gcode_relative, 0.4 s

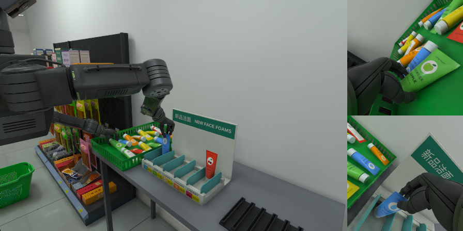R 621 -78 159, 4 0 -100, 100 -6 4, 7, tips 12 28 105, 21 46 106, 5 48 105, -9 36 47, -18 35 43. L 519 302 28, 26 11 -96, -95 -14 -27, 36, tips 13 -13 105, 20 -62 106, 5 -61 106, -8 -34 55, -18 -32 50. Base. Camera -7 -740 535, 69 67 -28, 70 -71 1

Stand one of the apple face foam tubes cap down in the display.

T1 G91 G1 X-2.0 Y0.8 Z0.0 A0.0 B0.0 C0.0 S14.2
T1 M100 (thumb) 0.3 -2.9 -0.4
T1 M100 (index) 0.1 5.3 0.0
T1 M100 (middle) 0.0 3.5 0.1
T1 M100 (ring) 0.3 -0.4 1.6
T1 M100 (little) -0.4 0.4 1.1
T2 G91 G1 X0.0 Y0.0 Z0.0 A0.0 B0.0 C0.0 S18.4
T2 M100 (thumb) 0.9 -21.9 -5.1
T2 M100 (index) -0.7 8.5 -2.0
T2 M100 (middle) -0.4 8.0 -3.0
T2 M100 (ring) 0.1 0.0 -3.2
T2 M100 (little) 0.5 -0.3 -2.0
